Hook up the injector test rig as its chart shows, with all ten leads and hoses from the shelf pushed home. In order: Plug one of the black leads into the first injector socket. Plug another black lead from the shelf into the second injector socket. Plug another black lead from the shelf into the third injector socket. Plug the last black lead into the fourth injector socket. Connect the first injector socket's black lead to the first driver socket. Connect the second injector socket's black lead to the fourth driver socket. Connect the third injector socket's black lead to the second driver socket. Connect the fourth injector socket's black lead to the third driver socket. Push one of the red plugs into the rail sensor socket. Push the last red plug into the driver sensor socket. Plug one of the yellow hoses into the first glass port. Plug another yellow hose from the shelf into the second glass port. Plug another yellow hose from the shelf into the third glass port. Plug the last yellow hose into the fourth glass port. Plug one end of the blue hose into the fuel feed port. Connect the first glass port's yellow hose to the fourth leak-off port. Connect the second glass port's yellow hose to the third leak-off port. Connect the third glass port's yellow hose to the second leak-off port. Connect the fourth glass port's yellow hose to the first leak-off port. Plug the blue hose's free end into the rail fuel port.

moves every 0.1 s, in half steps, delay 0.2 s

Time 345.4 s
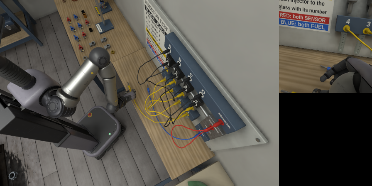C566 R465736355490573567598496519009t512524604i513554605m506536562r492533555e444643356

R488508494
R493502498500498500500
R497500500
hold
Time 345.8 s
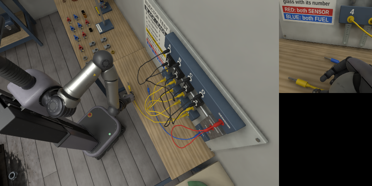C566 R462739353481572567597503524009t512524604i513554605m506536562r492533555e447647355

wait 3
R497500502
hold
hold
R498498501
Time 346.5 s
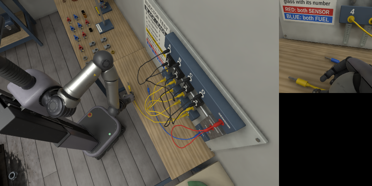C566 R462739353481572567597503524009t512524604i513554605m506536562r492533555e447647355

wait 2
R500504513500498500500
R502512526
R505524549500494500500e485510519
R506534564500492500500e483518523
R503544563e485526524
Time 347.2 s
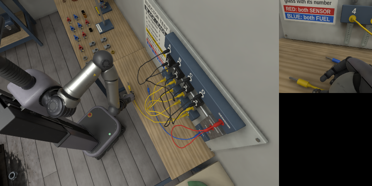C566 R462740354480572567597503525009t512524604i513554605m506536562r492533555e446647355

R498550550500496500500
R495544529
R495532516
R496516508
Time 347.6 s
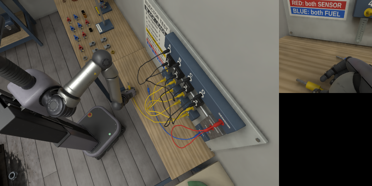C566 R463747364478572566596503529009t512524604i513554605m506536562r492533555e444652359

R495510504498500501500i499502500
R495510504
hold
Rt499501500
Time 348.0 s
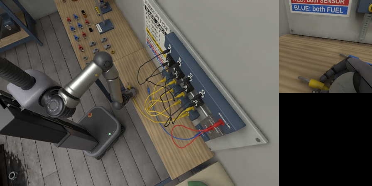C566 R463750366478571567596502529008t513524604i514553605m506536562r492533555e444654359

Rt500508498i500495499m500500499r500500499
Rt500514496i501488496m500500497r500500497
R495508504t501516495i502486495
R493498500t500511496i501488496m500500497
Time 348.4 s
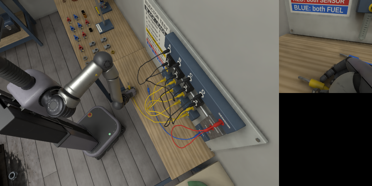C566 R463750366478571566596503529007t514525604i514553605m506536562r492533555e444654359

R493484500498500501500t500510497i501489497m500500497r500500498
R498466497498506497500r500500498
R505450496498514491500t501508498i502490497m500500497r500500498
R506446495498524484500t501504499i501495499r500500498
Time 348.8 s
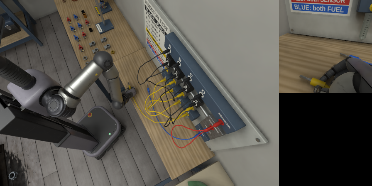C566 R463750366478572566596503529002t513529603i513551604m506536558r492534552e444653359

R508448497496532478500t500503499i500497499m500500497r500500498e466456511
R509452498496536475500m500501498r500501498e461462515
R510454497495538474500t500505499i500495499
R512458496495536474500
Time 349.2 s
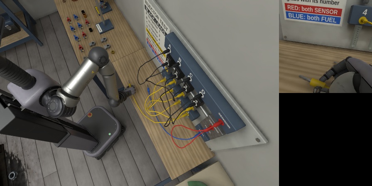C566 R464742366491574567598496517003t513528604i513551605m506537555r492534550e440645360

R512458493494536472500
R514460492493534470500e478476504
R516462491491534469500e492476496
R520464490490532470500
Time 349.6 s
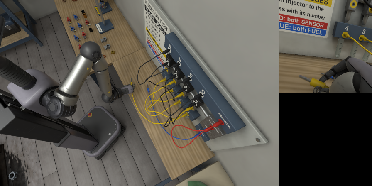C566 R468734365518575564598480496003t513528604i513551605m506537554r492534548e434639362

R522464489490532470500
R522464489490532470500e492492499
R520466487489530468500e505496494
R522468486486530468500e506500495
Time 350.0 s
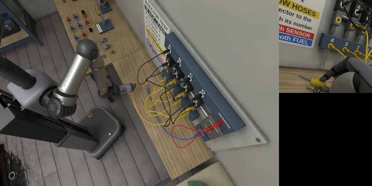C566 R472728363543573553590463479003t513528604i513551605m506537554r492535548e431636362

R525470483486530468500
R526470485486530468500
R525470486484530469500
R526472488483530471500
